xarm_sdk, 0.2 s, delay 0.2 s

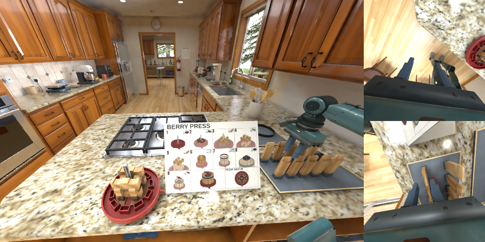R 335 -582 170, 1 2 -100, 97 -26 0, 29. L 377 424 270, -1 2 -100, 15 -99 -2, 52. Base. Camera 116 -29 526, 83 -28 -48, -31 -95 0
right.set_servo_cartesian([335.0, -582.1, 170.3, 179.7, -1.0, 75.2])
right.set_gripper_position(225)
left.set_servo_cartesian([377.0, 424.3, 270.4, -179.0, 0.6, 8.5])
left.set_gripper_position(404)
base.move(0.0, 0.0, 0.0)

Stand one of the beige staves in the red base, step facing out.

right.set_servo_cartesian([337.4, -581.7, 159.2, 179.7, -0.8, 75.2])
left.set_servo_cartesian([377.3, 424.2, 270.1, -179.0, 0.6, 8.5])
base.move(0.0, -0.2, 0.0)
